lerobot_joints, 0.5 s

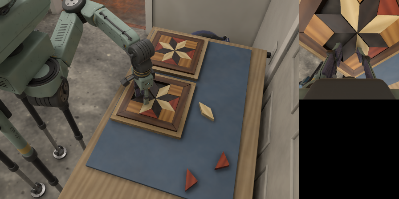R joints -103 106 77 133 -110 -88 -77, 507 181 57, 0 0 -100, 71 -70 0, 43. Torso joints 609. Base. Camera 735 -426 878, -19 58 -79, 95 31 0
{"j1.pos": -102.6, "j2.pos": 105.7, "j3.pos": 77.5, "j4.pos": 133.1, "j5.pos": -109.9, "j6.pos": -88.2, "j7.pos": -77.2, "grip.pos": 36, "t1.pos": 609.1, "forward.pos": 0.0, "left.pos": 0.0, "turn_left.pos": 0.0}

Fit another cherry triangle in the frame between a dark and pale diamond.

{"j1.pos": -101.5, "j2.pos": 107.1, "j3.pos": 74.5, "j4.pos": 131.1, "j5.pos": -112.9, "j6.pos": -90.0, "j7.pos": -77.7, "grip.pos": 38, "t1.pos": 609.1, "forward.pos": 0.0, "left.pos": 0.2, "turn_left.pos": 0.0}
